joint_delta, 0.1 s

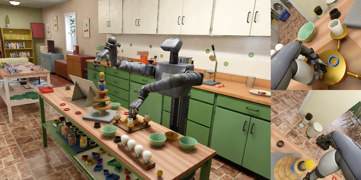R joints 99 58 -54 97 -104 104 -146, 530 -333 430, 0 0 -100, 100 -2 0, 96, tips 15 -12 123, 21 106 124, 4 106 125, -13 107 122, -28 104 102. L joints 97 10 -113 112 50 -75 108, 465 -48 86, 0 0 -100, -99 10 0, 17, tips 15 -29 124, 23 -61 126, 6 -62 125, -10 -43 55, -22 -42 50. Torso joints 630. Base. Camera 1496 921 663, -71 -66 -26, -69 73 3

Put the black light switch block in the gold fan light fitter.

L497499498499496500501485t502482494i499510497m500508497r500500500l500500500
